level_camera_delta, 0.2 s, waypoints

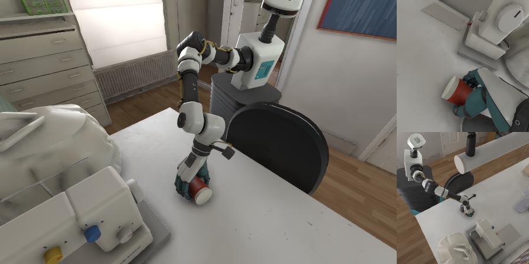R 0 537 340, 20 98 -5, -82 14 -56, 58, tips 15 10 124, 21 84 126, 4 82 126, -13 82 122, -27 82 111. Camera 564, 0 65 76, 100 -1 0

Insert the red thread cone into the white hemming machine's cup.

R500500500500500500493t500504500i500496500m500495500r500495500l499507498
